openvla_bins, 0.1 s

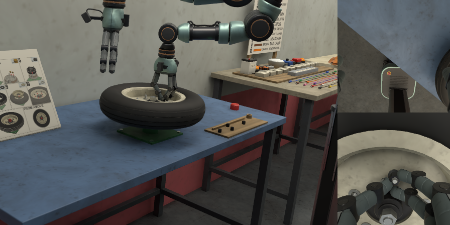R -22 -59 1660, -9 96 27, 87 21 -45, 0, tips 0 -10 145, 12 12 147, -12 3 144. L -158 -136 1221, -9 96 27, -1 -27 96, 126, tips 0 75 145, 12 -74 147, -12 -74 147. Base. Camera 528, 9 -96 -27

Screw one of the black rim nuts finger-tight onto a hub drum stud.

128 128 128 127 140 132 0 128 128 128 128 127 128 128 128 128 128 128 128 128 128 128 255 128 128 128 128 128 128 128 128 128 128 128 128
